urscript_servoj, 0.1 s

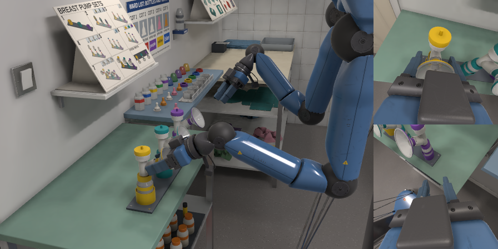R joints 26 6 127 45 -108 -47, 490 -251 1007, 50 50 -71, 71 -71 0, 36. L joints 4 -6 121 4 -54 -4, 575 239 959, 87 1 -49, 1 -100 0, 67. Torso joints 671. Base. Camera 190 1126 1485, 28 -88 -39, -95 -30 -2
servoj([0.4559, 0.1032, 2.2094, 0.7779, -1.8891, -0.8216]) # right
rq_move(156) # right
servoj([0.0714, -0.1092, 2.1108, 0.0668, -0.9475, -0.0704]) # left
rq_move(74) # left
set_torso([0.671])
set_base([0.000, 0.000, 0.0000])

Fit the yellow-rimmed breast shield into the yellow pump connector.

servoj([0.0743, -0.0999, 2.1129, 0.0730, -0.9766, -0.0755]) # left
rq_move(88) # left
